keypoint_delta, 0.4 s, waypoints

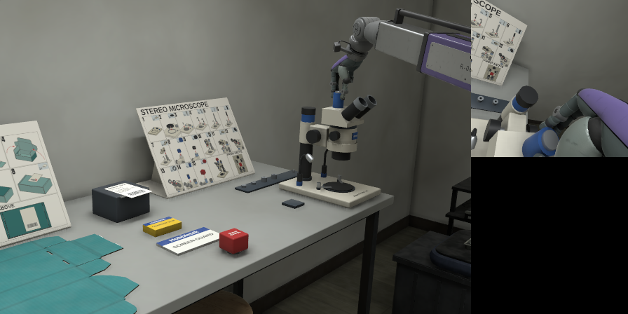R 330 205 1649, 0 100 -2, -30 2 95, 28, tips 15 25 122, 25 67 123, 6 68 123, -8 29 71, -17 31 63. Base. Camera 530, 1 24 97, 100 -3 0

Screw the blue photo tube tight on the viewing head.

R500501498466500523535499484t501507499i499494499m500498500r500500499l501500500 B500500500
